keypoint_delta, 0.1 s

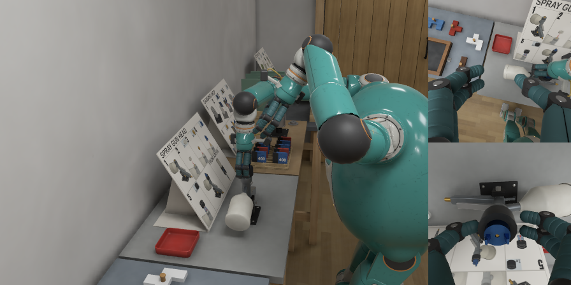R 72 577 1177, -1 100 1, -24 1 -97, 53, tips 0 -35 134, 12 34 134, -12 35 134. L 103 352 984, -57 82 6, 9 -1 100, 43, tips 0 31 145, 12 -30 147, -12 -30 147. Base. Camera 739, -2 37 93, 100 5 0

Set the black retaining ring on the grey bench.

R501499501497500492502500509t500505496i500495496m500495496 L500500500500500505500500496t500500500i500500500m500500499 B500500500
